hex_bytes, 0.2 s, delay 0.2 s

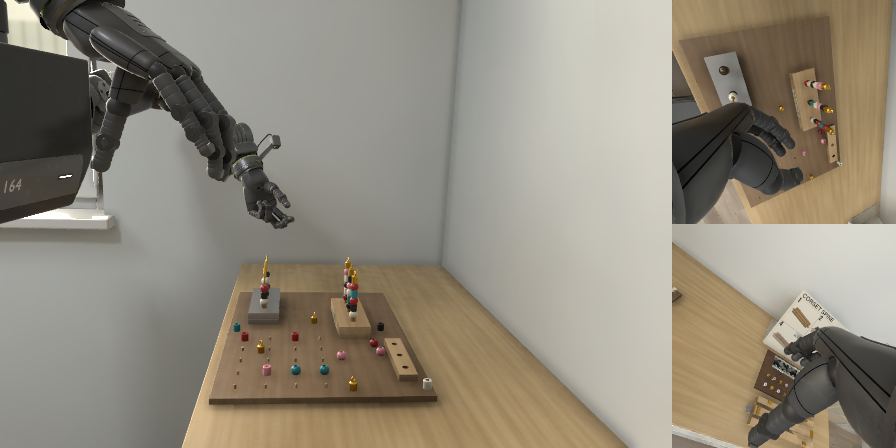R -137 38 417, 0 100 0, 100 0 -9, 81, tips 13 -10 103, 18 89 104, 3 90 105, -11 90 102, -24 88 86. L -91 181 1015, 63 24 -73, -2 -94 -33, 22, tips 12 -22 104, 20 -56 106, 5 -57 105, -8 -34 55, -18 -32 50. Base. Camera 416, 1 20 98, 100 -3 0

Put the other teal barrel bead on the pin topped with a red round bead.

8008008008008008000008008008008008008008008008008008008008008008007CB78C7F5890AC139DBBF800800800800800800800800800800800800800800800800800800
